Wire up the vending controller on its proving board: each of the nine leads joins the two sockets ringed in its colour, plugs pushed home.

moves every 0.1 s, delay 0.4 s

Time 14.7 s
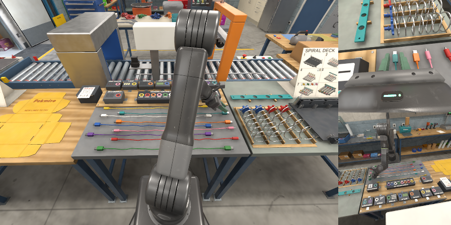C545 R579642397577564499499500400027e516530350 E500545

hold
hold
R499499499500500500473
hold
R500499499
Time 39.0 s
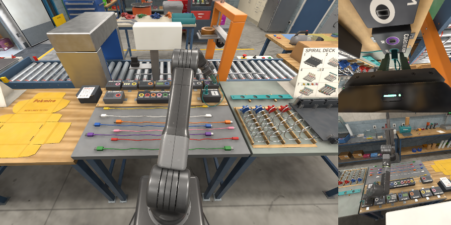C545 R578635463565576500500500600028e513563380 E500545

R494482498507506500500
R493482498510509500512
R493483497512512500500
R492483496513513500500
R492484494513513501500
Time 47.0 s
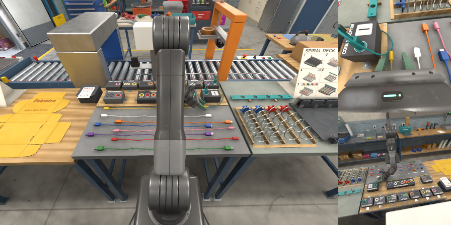C545 R553646407577564501501501400041e500533356 E500545

R500503498
R500503498
hold
hold
hold
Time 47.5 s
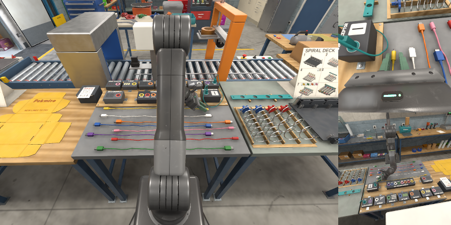C545 R553647404577564501501500400024e500533356 E500545

hold
hold
hold
R502499501
R503499502500500500476
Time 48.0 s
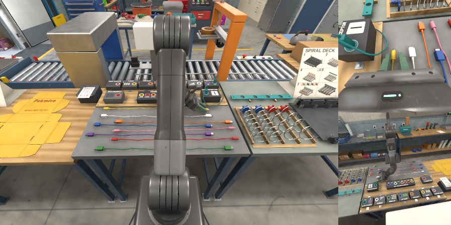C545 R553647404577564500501500400024e500533356 E500545

R502500501
hold
hold
hold
hold
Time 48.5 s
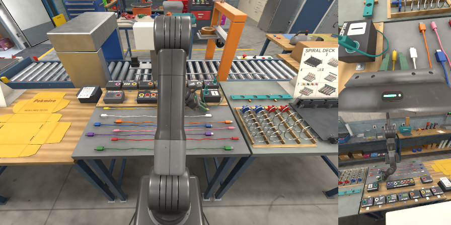C545 R554647404577564500501499400014e501533357 E500545

R499494499
R498486499501500501500
R495474499501500504500
R493466499500500507500
R489461499499500511500
R485461498499500514500
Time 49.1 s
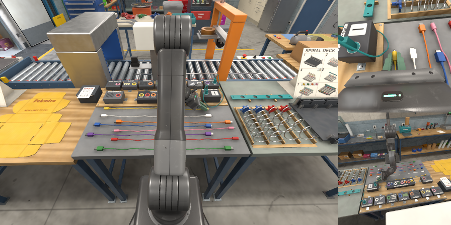C545 R554645404577564501501500400012e501531354 E500545

R477464498500500517500
R470469498500500518500
R462477498499501518500
R457485497499501518500
R454492497499500518500
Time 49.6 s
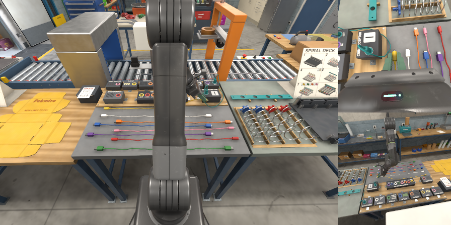C545 R546625404560580501501500400012e498519335 E500545

R452497496500500518500
R451500496500500518500
R452502496499501518500
R452501497499501518500
R452501497499500519500
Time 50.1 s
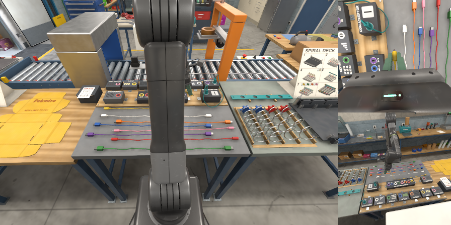C545 R522617403530595501501500400012e495514325 E500545

R451500497500500519500
R452501497500501518500
R452500498499501518500
R452500500499500519500
R453500505499500519500
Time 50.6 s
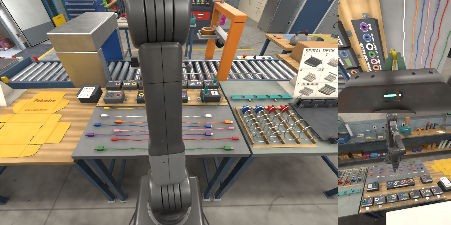C545 R495618402496600500501500400012e493513322 E500545

R456499513499501518500
R463499523499501518500
R471500532499501518500
R481503538500501517500
R488507539500500515500
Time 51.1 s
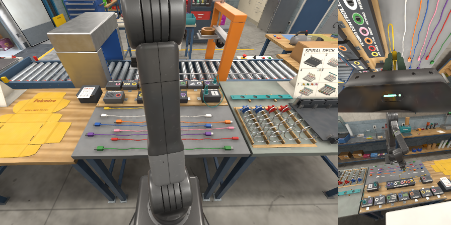C545 R469617405462593500501500400012e491515325 E500545

R493516533500500511500
R496523524500501506500
R498524513500501503500
R499521505
R500515501
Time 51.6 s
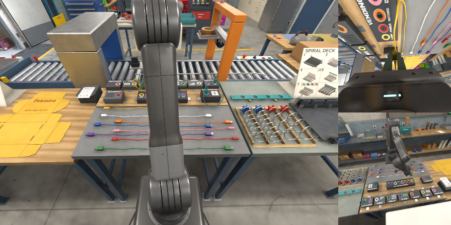C545 R458620424438578499501500400012e491525345 E500545

R501508499
R501504499
hold
hold
hold
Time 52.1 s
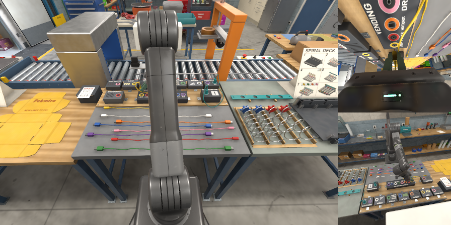C545 R458630428436577500501500400012e491530352 E500545

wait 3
R499502498
R498505498
R498508498
R499508499
R500508499
R500508499
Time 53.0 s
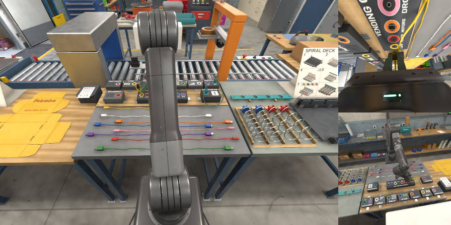C545 R457631428436577500501500400012e491530353 E500545

R500511499
R500513499
R500510499
R500510499
hold
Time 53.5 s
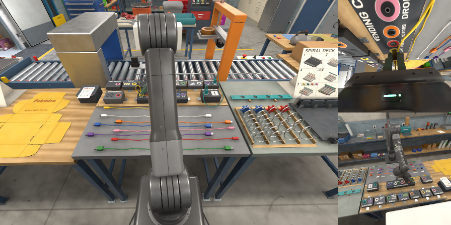C545 R457635428435576500501500400012e491532355 E500545

hold
R500504499500500499500
R500499499500500500500
R500497499
hold
hold
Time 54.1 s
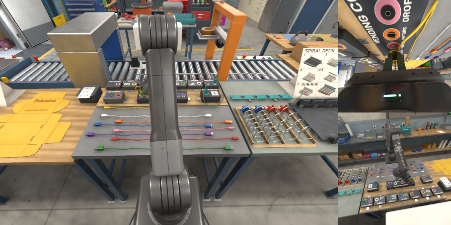C545 R457635428434575500501500400012e491532356 E500545

R500497499501500500512
hold
R500497499500500501500
hold
hold
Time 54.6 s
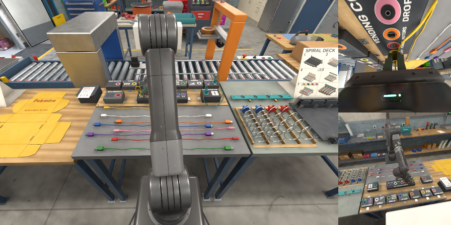C545 R457635428435576500501500400012e491532354 E500545

hold
R502497499
R505491499
R512482498500500499500
R522473495500500497500
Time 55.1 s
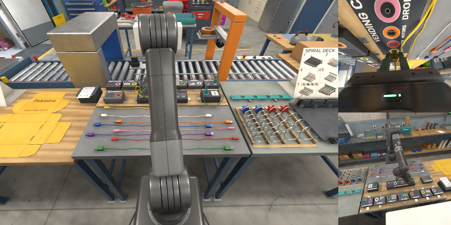C545 R457635428434576500501500400024e491532354 E500545

R532470488500500492500
R540474481500500487500
R546483476501500484500
R549492472500500482500
R549499469500500481500
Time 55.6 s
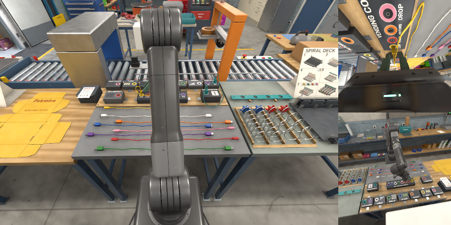C545 R466624425439579500501500400024e494526347 E500545

R549502467500500481500
R550503467500500480500
R550503467500500480500
R549503467500500480500
R550502467500500480500
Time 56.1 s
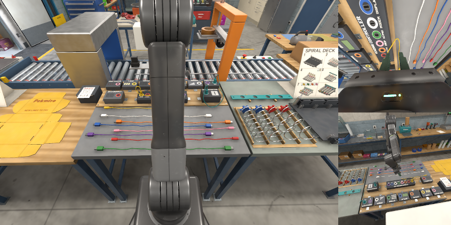C545 R492620410467595500500501400024e497517331 E500545

R550502467500500480500
R549502467500500480500
R549501467500500480500
R550501467500500480500
R550501467500500480500
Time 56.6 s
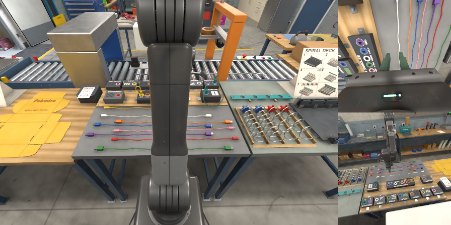C545 R519621393503600500500500400024e499512317 E500545

R549500468500500481500
R549499468500500481500
R550499467500500480500
R549501467500500480500
R548505468500500480500
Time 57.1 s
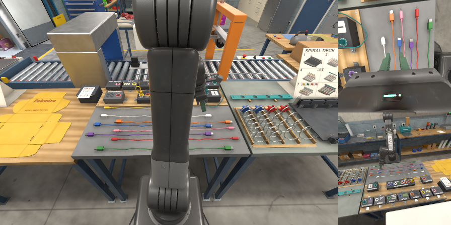C545 R546621375538592500500500400024e501509308 E500545

R543513471500500481500
R535524476500500484500
R523531483500499489500
R512531490500499494500
R505525496500500497500
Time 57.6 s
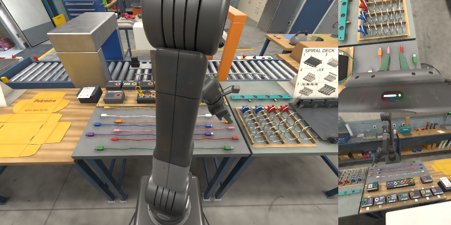C545 R573624358569573500499500400024e507510309 E500545

R501517498
R499509499
hold
hold
R500499500
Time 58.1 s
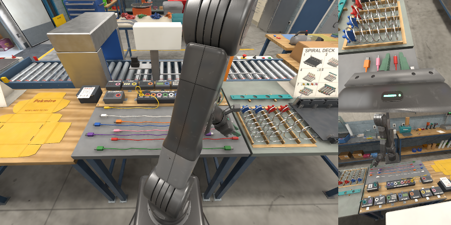C545 R580638353577564500500500400024e520516323 E500545

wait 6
R499505499
R499510499
R500515500
R500518500
R499515500
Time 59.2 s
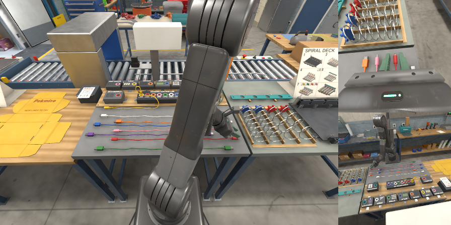C545 R580639353576564500500500400024e522517324 E500545

R499509499
hold
hold
hold
R499500500500500500476
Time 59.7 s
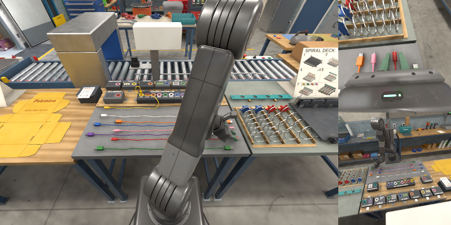C545 R580647353576564500500500400024e528522331 E500545

hold
hold
hold
hold
hold
hold
